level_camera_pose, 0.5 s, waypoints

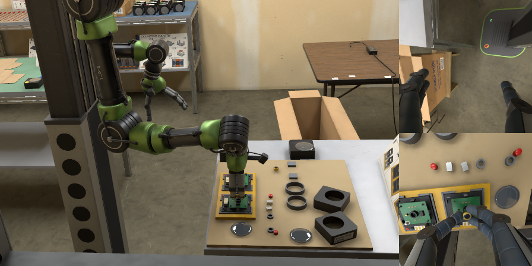R 60 765 1135, 0 100 0, -11 0 -99, 5, tips 0 -12 145, 12 10 147, -12 11 147. L -171 731 1646, 33 94 -4, -94 34 11, 126, tips 0 75 145, 12 -74 147, -12 -74 147. Base. Camera 1762, -3 45 89, 100 6 0
R515691534500600500489500401005t500500500i500500500m500500500 L457683661533594496406534511126t500500500i500500500m500500500 B500500500

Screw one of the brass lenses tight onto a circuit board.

R515693534500600500489500401000t500508497i500493498m500493497 L457683661534594496406534511126
